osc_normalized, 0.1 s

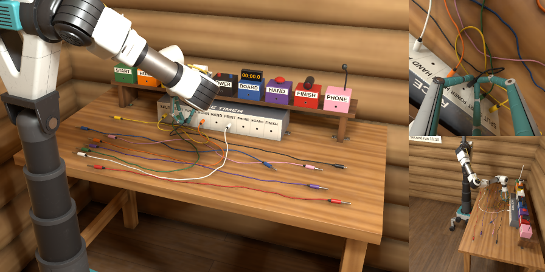R 593 -157 54, 23 -1 -97, -30 95 -9, 7, tips 0 -15 199, 4 4 196, -8 5 197. Base. Camera -824 -962 856, 79 40 -47, 45 -90 -1

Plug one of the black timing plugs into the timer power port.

[0.013, 0.001, -0.010, 0.000, 0.000, 0.000, 1.00, 0.000, 0.000, 0.000, 0.000, 0.000, 0.000, 0.000, 0.000, 0.000, 0.000, 0.000, 0.000]
